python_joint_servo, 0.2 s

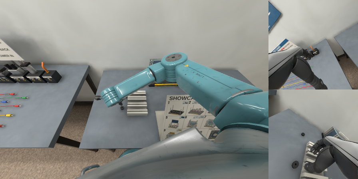R joints 82 12 -106 103 46 -102 136, 440 -62 888, 0 0 -100, 77 -64 0, 44, tips 15 17 124, 24 76 125, 6 76 126. L joints 67 70 -18 118 77 -105 34, 423 378 1212, 0 0 -100, -100 0 0, 96, tips 15 12 123, 21 -106 124, 4 -106 125. Torso joints 341. Base. Head -20 52. Camera 127 -25 1390, 58 -21 -79, -34 -94 0
right.servo_j([1.434, 0.207, -1.849, 1.795, 0.810, -1.782, 2.367])
right.gripper.move(0.044)
right.move_thumb(0.015, 0.017, 0.124)
right.move_index(0.024, 0.076, 0.125)
right.move_middle(0.006, 0.076, 0.126)
left.servo_j([1.175, 1.223, -0.322, 2.066, 1.350, -1.831, 0.595])
left.gripper.move(0.096)
left.move_thumb(0.015, 0.012, 0.123)
left.move_index(0.021, -0.106, 0.124)
left.move_middle(0.004, -0.106, 0.125)
torso.move(0.341)
base.move(0.000, 0.000, 0.000)
head.move(-0.347, 0.906)

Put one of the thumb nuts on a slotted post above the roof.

right.servo_j([1.358, 0.142, -1.894, 1.696, 0.752, -1.734, 2.390])
left.servo_j([1.168, 1.225, -0.320, 2.067, 1.350, -1.826, 0.596])
torso.move(0.342)
